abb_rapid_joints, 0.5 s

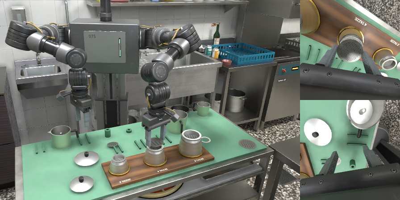R joints 104 9 -112 106 -68 8 57, 470 -70 134, 0 0 -100, -77 -64 0, 65. L joints 104 22 -125 78 -64 19 4, 612 251 128, 0 0 -100, 61 -79 0, 65. Torso joints 839. Base. Camera 1535 187 727, -91 4 -41, 3 100 3
T_ROB_R: MoveAbsJ [103.7,8.8,-111.6,106.2,-67.7,7.6,56.6], vmax, fine, tool0;
T_ROB_R: g_MoveTo 65.0;
T_ROB_L: MoveAbsJ [104.4,21.7,-125.0,78.0,-63.5,19.3,4.4], vmax, fine, tool0;
T_ROB_L: g_MoveTo 64.7;
Set_torso [839.0];
Set_base [0.0,0.0,0.0];

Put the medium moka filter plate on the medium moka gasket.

T_ROB_R: MoveAbsJ [103.7,8.8,-111.6,106.1,-67.7,7.6,56.6], vmax, fine, tool0;
T_ROB_L: MoveAbsJ [102.7,21.1,-125.2,76.8,-62.6,18.0,4.3], vmax, fine, tool0;
T_ROB_L: g_MoveTo 75.9;
